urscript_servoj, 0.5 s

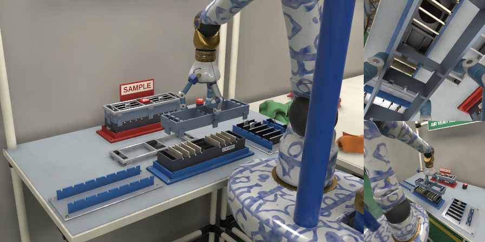R joints -88 13 -85 123 16 56 -6, 390 62 153, 1 1 -100, 100 0 1, 88, tips 0 -61 147, 40 26 146, -40 26 146. Torso joints 525. Base. Camera -478 807 563, 74 -57 -37, -60 -80 2
servoj([-1.5351, 0.2239, -1.4772, 2.1490, 0.2782, 0.9819, -0.0967])
rq_move(98)
set_thumb([0.000, -0.061, 0.147])
set_index([0.040, 0.026, 0.146])
set_middle([-0.040, 0.026, 0.146])
set_torso([0.525])
set_base([0.000, 0.000, 0.0000])

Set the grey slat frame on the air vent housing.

servoj([-1.4739, 0.2775, -1.3385, 2.2355, 0.3642, 0.8733, -0.0962])
rq_move(124)
set_thumb([0.000, -0.051, 0.147])
set_index([0.034, 0.019, 0.145])
set_middle([-0.035, 0.020, 0.146])
set_base([0.000, 0.000, 0.0003])
